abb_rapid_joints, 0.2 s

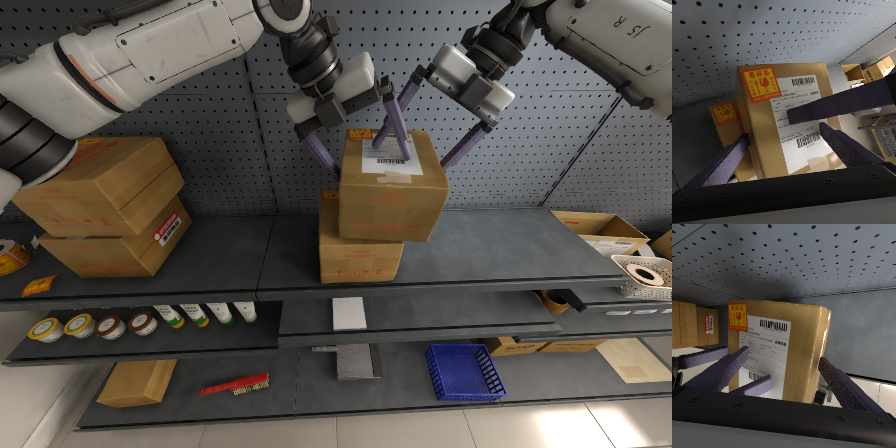R joints 103 25 -76 57 -69 94 40, 584 -100 1177, 5 46 -89, -1 -89 -46, 128. L joints 105 21 -80 79 102 -75 -125, 558 -24 1175, 26 -47 -85, -16 -88 44, 128. Torso joints 394. Base. Head 5 41. Camera 155 7 1371, 75 6 -66, 8 -100 0
T_ROB_R: MoveAbsJ [103.5,25.2,-76.3,57.3,-69.0,94.3,40.1], vmax, fine, tool0;
T_ROB_R: g_MoveTo 128.0;
T_ROB_L: MoveAbsJ [105.3,21.4,-80.1,79.2,101.7,-75.3,-124.5], vmax, fine, tool0;
T_ROB_L: g_MoveTo 128.0;
Set_torso [394.1];
Set_base [0.0,0.0,0.0];
Set_head [4.6,41.2];

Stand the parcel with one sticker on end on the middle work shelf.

T_ROB_R: MoveAbsJ [103.2,25.4,-75.6,58.1,-68.0,93.2,40.6], vmax, fine, tool0;
T_ROB_L: MoveAbsJ [104.9,21.3,-79.6,79.6,102.1,-74.1,-124.9], vmax, fine, tool0;
Set_base [-1.0,0.0,-0.5];
Set_head [4.5,41.1];
